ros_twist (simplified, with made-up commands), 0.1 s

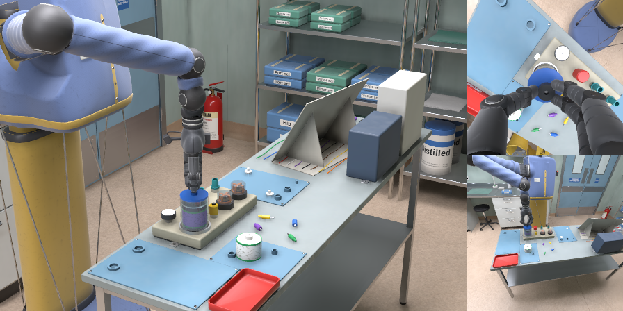R 668 -218 148, -1 0 -100, -57 82 1, 21, tips 0 -23 176, 15 20 177, -15 21 178. Base. Camera 1767 -1875 1052, -46 80 -38, 87 50 0

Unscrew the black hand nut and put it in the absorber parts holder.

twist: {linear: {x: 0.004, y: 0.000, z: 0.000}, angular: {x: 0.00, y: -0.01, z: 1.78}}
gripper: {position: 0.006}
thumb: {thumb_x: 0.000, thumb_y: 0.000, thumb_z: 0.000}
index: {index_x: 0.000, index_y: 0.000, index_z: 0.000}
middle: {middle_x: 0.000, middle_y: 0.000, middle_z: 0.000}
cmd_vel: {linear: {x: 0.000, y: 0.000}, angular: {z: 0.00}}
